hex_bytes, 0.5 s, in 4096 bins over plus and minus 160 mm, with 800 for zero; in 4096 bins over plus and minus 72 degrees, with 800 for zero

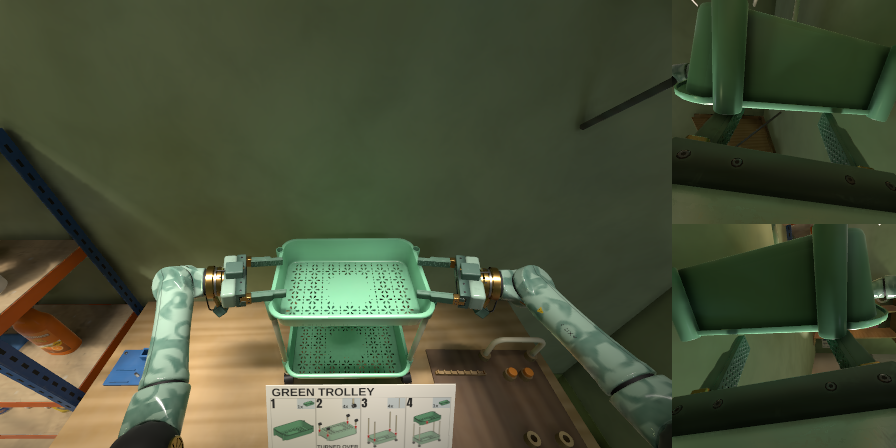R 202 461 395, -95 17 26, -25 9 -96, 84. L -134 462 397, 95 17 25, -24 -7 97, 83. Base. Head 0 38. Camera 1689, 0 61 79, 100 0 0

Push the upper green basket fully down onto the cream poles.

8087FF7FC7DE81287A3C180C8017FA81A81C78C3C6800800800800800
